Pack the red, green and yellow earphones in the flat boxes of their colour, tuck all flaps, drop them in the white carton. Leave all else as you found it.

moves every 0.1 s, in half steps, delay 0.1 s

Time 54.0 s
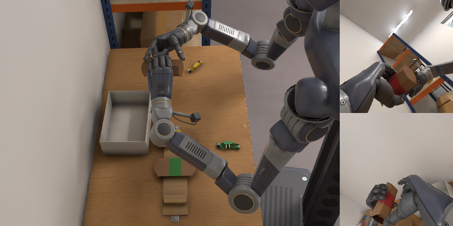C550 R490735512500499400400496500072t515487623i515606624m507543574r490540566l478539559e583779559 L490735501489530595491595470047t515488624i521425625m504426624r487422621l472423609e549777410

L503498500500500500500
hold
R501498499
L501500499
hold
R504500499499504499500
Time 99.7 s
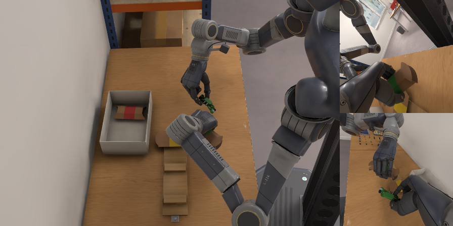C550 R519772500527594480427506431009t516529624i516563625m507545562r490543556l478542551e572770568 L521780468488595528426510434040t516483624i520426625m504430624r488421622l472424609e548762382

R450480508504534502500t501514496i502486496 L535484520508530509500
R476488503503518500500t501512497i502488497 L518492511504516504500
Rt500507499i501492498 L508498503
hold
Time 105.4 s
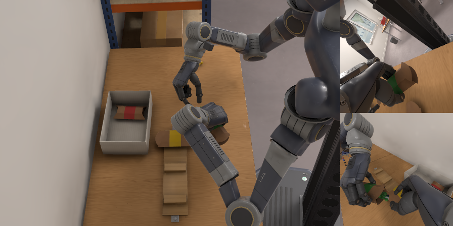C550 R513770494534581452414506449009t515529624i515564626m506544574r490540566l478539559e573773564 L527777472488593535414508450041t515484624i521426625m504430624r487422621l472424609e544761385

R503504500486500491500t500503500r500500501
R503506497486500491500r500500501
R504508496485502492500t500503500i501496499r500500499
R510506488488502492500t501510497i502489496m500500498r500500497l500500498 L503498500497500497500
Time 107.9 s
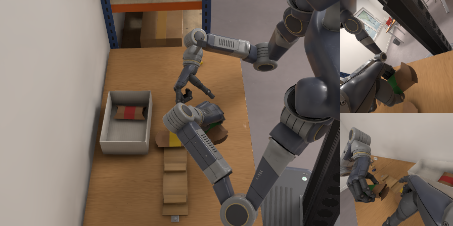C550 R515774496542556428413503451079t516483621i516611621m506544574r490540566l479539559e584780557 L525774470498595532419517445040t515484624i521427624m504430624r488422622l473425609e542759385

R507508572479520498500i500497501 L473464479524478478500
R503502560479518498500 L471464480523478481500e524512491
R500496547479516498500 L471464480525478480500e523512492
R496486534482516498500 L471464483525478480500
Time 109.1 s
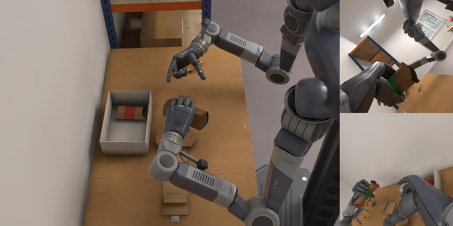C550 R506757511508515402401494491072t515487623i515605624m506544574r490540566l479539559e596785547 L507751467506558581468578447040t515484624i521427624m504430624r488422622l473425609e557771389

R475440464483514499500 L480474537529482490500
R473442465485514498500 L479474542530482491500
R476446465486514499500 L478474544532480490500
R484462465489510500500 L478472547532480490500
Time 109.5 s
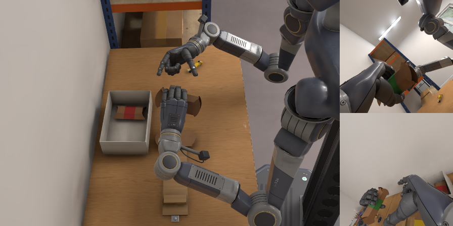C550 R499744504498503400400495501072t515487623i515605624m506544574r490540566l479539559e593785548 L501744475498539592482591461040t515484624i521427624m504430624r488422622l472425609e560777396

R493478466494506500500 L481474547530480491500
R497490473 L486478538524484494500
R499496482 L491486525517488495500
L497492511
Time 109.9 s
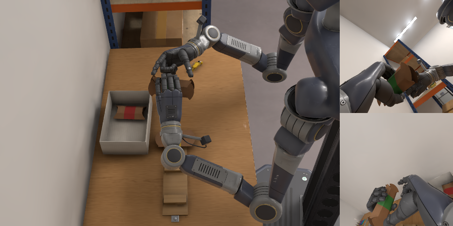C550 R496738496493499400400495507072t515487623i515605624m506544574r490540566l479539559e591785548 L496738485487519597493598480040t515484624i521427624m504430624r488422622l472425609e563782405

hold
R503500500 L503498500
hold
hold
hold
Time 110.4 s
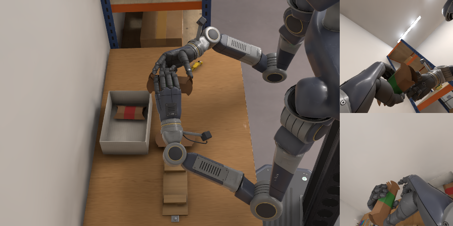C550 R496738495493499400400495507072t515487623i515605624m506544574r490540566l479539559e591785547 L495737487485516598494598483040t515484624i521427624m504430624r488422622l472425609e564782407

hold
Lt500484497i500509499m500501500r499503499
hold
hold
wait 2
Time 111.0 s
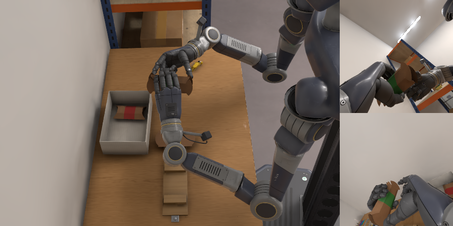C550 R496738495493499400400495507072t515487623i515605624m506544574r490540566l479539559e591785547 L495737487485516598494598483040t515483624i521427625m504430624r487422621l472425609e564782407

hold
hold
hold
hold
hold
hold
hold
hold
hold
hold
hold
hold
Lt498485498m500502499
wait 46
R501500486497502500500
R498502472494502500500
R499498466
R500496470
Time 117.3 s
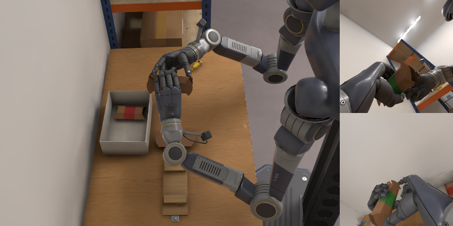C550 R496738493492497400400495508072t515487623i515605624m506544574r490540566l479539559e592785546 L495737487485516598494598483040t515483624i521427625m504430624r487422621l472425609e564782407

R500494473500498500500
R500494476
R501496486
hold
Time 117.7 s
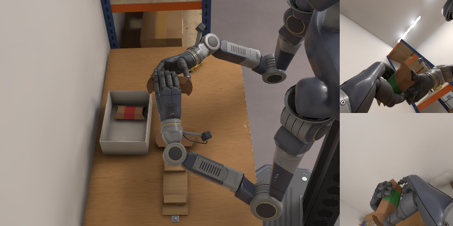C550 R495737486493496400400496507072t515487623i515605624m506544574r490540566l479539559e590785546 L495737487485516598494598483040t515483624i521427625m504430624r487422621l472425609e564782407

hold
R503498500
hold
hold
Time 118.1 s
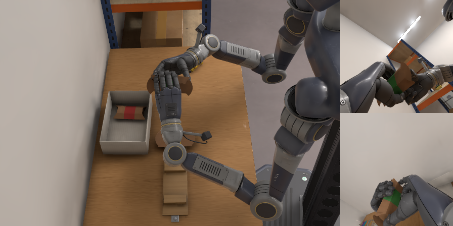C550 R495737486493496400400496507072t515487623i515605624m506544574r490540566l479539559e589785546 L495737487485516598494598483040t515483624i521427625m504430624r487422621l472425609e564782407

hold
Rt500507502i500494502
Rt500511502i500489502
hold
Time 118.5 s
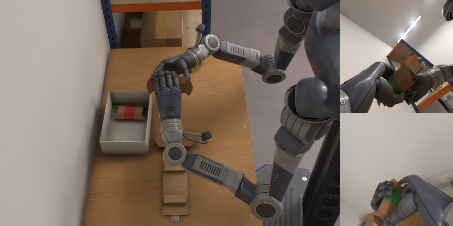C550 R495737486493496400400496507070t515489623i515604624m506544574r490540566l479539559e589785546 L495737487485516598494598483040t515483624i521427625m504430624r487422621l472425609e564782407

Rt500505501i500495501
Rt500519503i500481503m500500498r500500498l500500499
Rt501534502i501466502m500500497r500500497l501500497
Rt502542500i502459499m500500497r500500497
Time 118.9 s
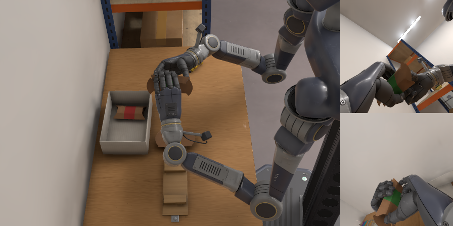C550 R495737486493496400400496507062t515494624i515598625m506544574r490540566l479539559e589785546 L495737487485516598494598483040t515483624i521427625m504430624r487422621l472425609e564782407

Rm500500497r500500497l501501497
Rm500500497r500500497
Rm500500497r500500497l500500498
Rm500500497r500500497l500500498
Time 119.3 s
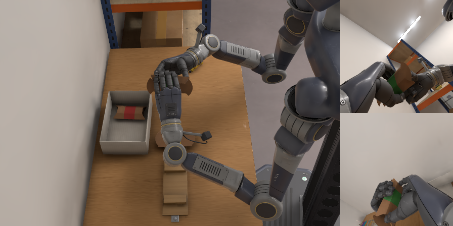C550 R495737486493496400400495507060t515495625i515597626m506544569r490540561l479540555e589785546 L495737487485516598494598483040t515483624i521427625m504430624r487422621l472425609e564782407

hold
Rm500500497r500501497l500501498
hold
Rt501541500m500500497l500501498
Rm500501498r499501499
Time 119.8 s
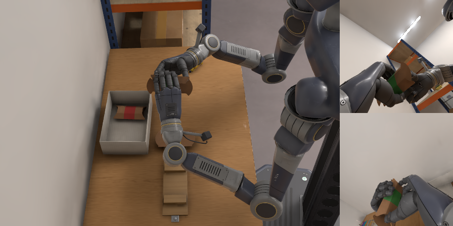C550 R495737486493496400400495507060t515495625i515597626m506544565r490541557l479541552e589785546 L495737487485516598494598483040t515483624i521427625m504430624r487422621l472425609e564782407

hold
hold
Rr500502499
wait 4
R501498499
hold
hold
Rt501535501i502466501
Rt500514502i500486502 Lt499486499r501504499l500504500
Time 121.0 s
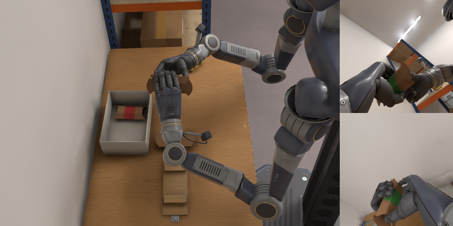C550 R495737486493496400400496507061t514495625i515597626m506545563r490543556l478541551e589785546 L495737487485516598494598483040t515483624i521427625m504430624r487422621l472425609e564782407

Rt500499500i500501500
Rt500498500i500501500
Rt500498500i500502500 Lt500483498m500501500r500503499l501504500
Rt500498500i500502500
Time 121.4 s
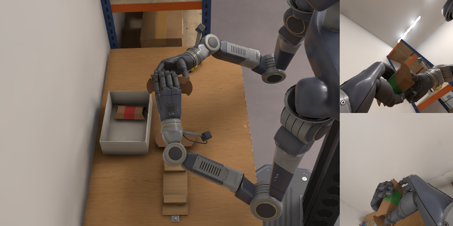C550 R495737486493496400400496507066t514491624i515600625m506545563r490543556l478541551e589785546 L495737487485516598494598483041t515485624i521427625m504430624r488422621l472425609e564782407

Rt501497499i501504499m500499504r500498504l500500502
Ri501504498m500499507r500499503l500499503
Ri501504499m500499507r500498507l501498506
R503498500i500503499m500500506r500500504
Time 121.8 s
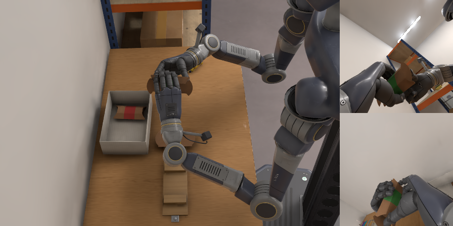C550 R495737486493496400400496507071t515488623i515604624m506544569r490542559l478541553e589785546 L495737487485516598494598483041t515484624i521427625m504430624r488422621l472425609e564782407

Ri500503499m500500504r500500504l500500503
Ri500501500r500500502l500500502
Rr500500502l500500502
Ri500499500m500500501
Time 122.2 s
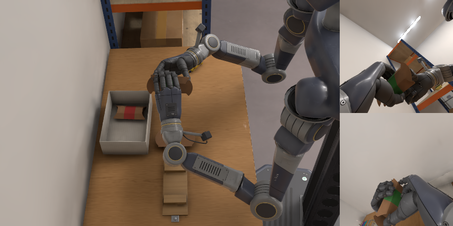C550 R495737486493496400400496507072t515488623i515606623m506543574r490541564l478539558e589785546 L495737487485516598494598483041t515484624i521427625m504430624r488422621l472425609e564782407

Rr500499501
Rr500499501
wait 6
R501498501
R504496519
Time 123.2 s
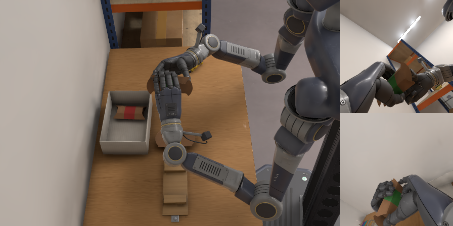C550 R495737486493496400400496507072t515488623i515606623m506543574r490540566l478539559e589785546 L495737487485516598494598483041t515484624i521427625m504430624r488422621l472425609e564782407

R507494540
R508494553501502501500
R508494553e507498513
R507494534
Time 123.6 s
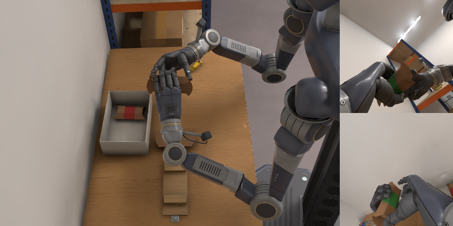C550 R496736493493496400400495508072t515488623i515606623m506543574r490540566l478539559e590785547 L495737487485516598494598483041t515484624i521427625m504430624r488422621l472425609e564782407

R504496513
hold
hold
R501500499
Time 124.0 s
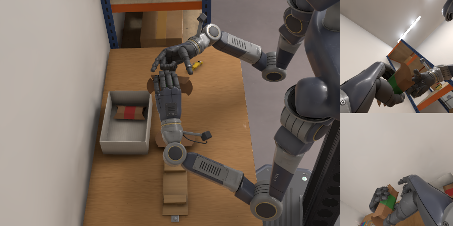C550 R496736497493497400400495508072t515488623i515606623m506543574r490540566l478539559e591784549 L495737487485516598494598483041t515484624i521427625m504430624r488422621l472425609e564782407

hold
hold
hold
Lr500502500l502504500
hold
hold
hold
Ll501503500
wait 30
R505504512511500500500 L502516509489498500500e496496487
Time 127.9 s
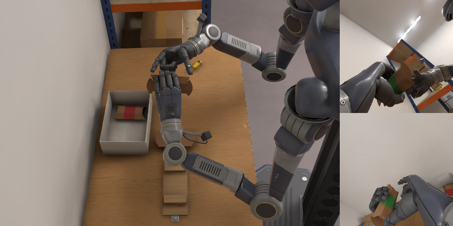C550 R496736497493497400400495508072t515488623i515606623m506543574r490540566l478539559e591784549 L495737487485516598494598483041t515484624i521427625m504430624r488422621l473425609e564782407

R509512527524500500500 L505536520473496500500
R512520546541498497500 L507558534453496500500
R516524559555496498500 L507576546439494499500
R519528564561496498500 L505586550434492499500e459468456
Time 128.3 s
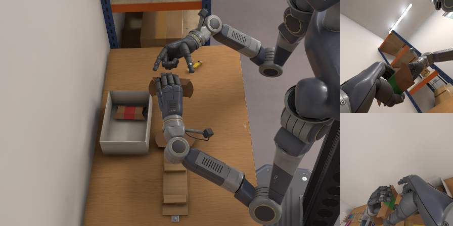C550 R498740505494520402400494505072t515488623i515606623m506543574r490540566l478539559e589783553 L496748492482540590495591459041t515484624i521427625m504430624r488422621l473425609e563781403

R517530563561498498500 L506588551434492499500e441456454
R517530560561498498500 L509588551434494499500
R519530559562496497500e485458563 L509588551432494500500
R518530557562496497500e488456560 L506590554432492500500
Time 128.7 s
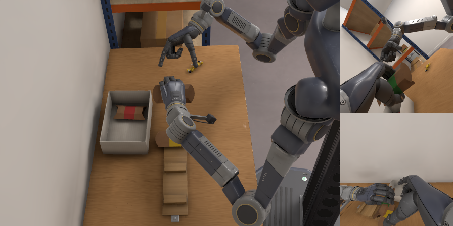C550 R501748519496561421400494501072t515488623i515606623m506543574r490540566l478539559e585776566 L497769502480579558499560420041t515484624i521427625m504430624r488422621l473425609e551772395

R516532559562496500500e492460551 L505592555435492500500
R518532557561496498500 L506596554438492500500
R519532556561498498500 L505598547443492501500
R519534556561498498500 L505586528465496500500
